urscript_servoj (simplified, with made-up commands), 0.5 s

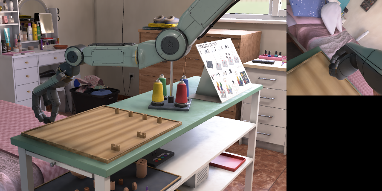R joints -16 35 53 0 -50 0, 774 218 53, 1 0 -100, 96 27 1, 19, tips 19 35 148, 31 73 150, 8 73 149, -14 52 67. Torso joints 752. Base. Camera -245 1083 464, 55 -80 -25, -82 -57 1
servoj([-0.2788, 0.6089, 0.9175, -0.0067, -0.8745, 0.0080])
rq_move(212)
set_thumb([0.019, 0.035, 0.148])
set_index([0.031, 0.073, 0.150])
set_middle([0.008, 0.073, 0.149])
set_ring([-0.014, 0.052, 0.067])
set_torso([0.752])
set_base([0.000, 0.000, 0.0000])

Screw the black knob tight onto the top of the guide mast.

servoj([-0.1464, 0.5077, 1.2873, 0.0912, -1.1608, -0.1321])
rq_move(244)
set_thumb([0.020, 0.045, 0.146])
set_index([0.030, 0.066, 0.148])
set_middle([0.008, 0.071, 0.149])
set_base([0.000, 0.000, -0.0004])
